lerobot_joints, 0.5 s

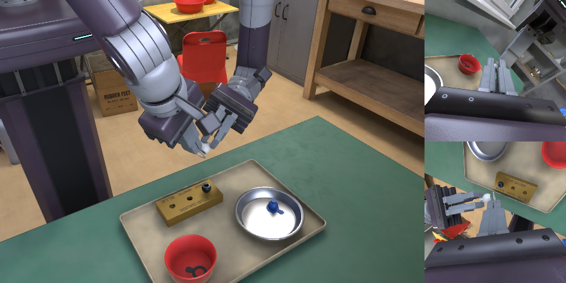R joints -27 48 23 68 -143 -45 -20, 463 120 183, -15 40 -90, 29 -86 -43, 0. L joints 31 66 24 90 -91 -84 -154, 461 168 175, 50 -86 -10, -75 -48 46, 8. Torso joints 819. Camera 860 -134 531, -64 49 -59, 61 80 0
{"right_j1.pos": -26.7, "right_j2.pos": 48.5, "right_j3.pos": 22.5, "right_j4.pos": 67.6, "right_j5.pos": -142.9, "right_j6.pos": -44.6, "right_j7.pos": -19.5, "right_grip.pos": 0, "left_j1.pos": 30.6, "left_j2.pos": 66.5, "left_j3.pos": 24.0, "left_j4.pos": 90.5, "left_j5.pos": -90.6, "left_j6.pos": -84.5, "left_j7.pos": -153.9, "left_grip.pos": 9, "t1.pos": 818.9}

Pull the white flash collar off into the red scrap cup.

{"right_j1.pos": -21.6, "right_j2.pos": 49.8, "right_j3.pos": 23.7, "right_j4.pos": 66.3, "right_j5.pos": -143.9, "right_j6.pos": -40.8, "right_j7.pos": -26.6, "right_grip.pos": 0, "left_j1.pos": 30.7, "left_j2.pos": 66.5, "left_j3.pos": 23.9, "left_j4.pos": 90.4, "left_j5.pos": -90.6, "left_j6.pos": -84.3, "left_j7.pos": -153.8, "left_grip.pos": 0, "t1.pos": 818.8}
